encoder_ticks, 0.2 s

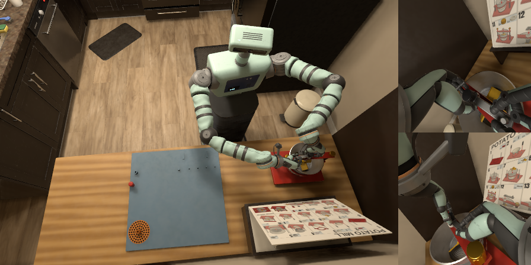R joints 82 25 -53 66 123 -44 44, 580 140 217, -42 82 -40, 89 45 0, 0, tips 13 31 105, 13 48 105, 5 37 62. L joints 115 51 -93 84 125 -126 160, 584 202 225, 0 0 -100, -45 -89 0, 32, tips 13 -17 105, 17 -61 105, 3 -61 105. Torso joints 230. Base. Camera 791 -400 1207, -42 9 -90, 24 97 -1
2984,2332,1448,2800,3446,1542,2549,0,13,31,105,13,48,105,5,37,62,3356,2627,993,3008,3473,610,3870,32,13,-17,105,17,-61,105,3,-61,105,230,0,0,2048

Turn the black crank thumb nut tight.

2984,2332,1448,2800,3445,1542,2549,0,13,31,104,14,48,105,5,37,62,3342,2640,1014,3027,3443,625,3832,23,13,-22,105,17,-58,105,3,-58,105,230,0,0,2048
